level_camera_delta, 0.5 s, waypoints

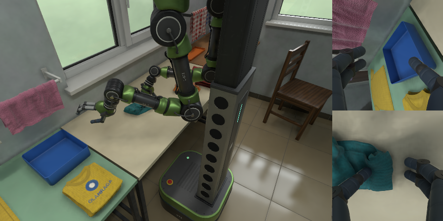R -142 813 1104, -1 100 0, 80 1 60, 53, tips 0 -35 145, 12 35 147, -12 35 146. L -396 603 730, -89 44 8, 45 88 14, 70, tips 0 44 146, 12 -44 147, -12 -43 147. Base. Camera 979, -2 62 78, 100 3 0

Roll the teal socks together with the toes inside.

R499503498500500500493t500503500i500497500m500497500 L500500500500500500499t500500500i500500500m500500500 B500500500
